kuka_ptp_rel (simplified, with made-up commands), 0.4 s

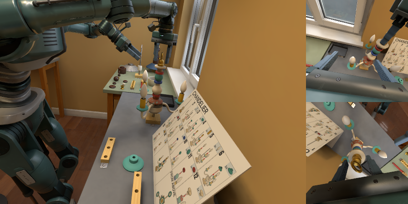R joints 106 -7 -103 39 -68 94 5, 569 24 339, -1 -1 -100, -64 77 0, 54. L joints 75 58 -74 136 37 -73 -114, 482 156 327, 81 -20 -56, -25 -97 -1, 110. Torso joints 465. Base. Camera 307 -727 483, 29 86 -42, 96 -26 12

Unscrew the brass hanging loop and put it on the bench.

R: PTP_REL {A1 1.01, A2 -0.24, A3 -3.68, A4 0.22, A5 3.76, A6 -1.56, A7 43.02}
L: PTP_REL {A1 -0.27, A2 0.03, A3 -0.16, A4 -0.06, A5 -0.38, A6 0.21, A7 0.08}
SET_torso({t1 1.8})
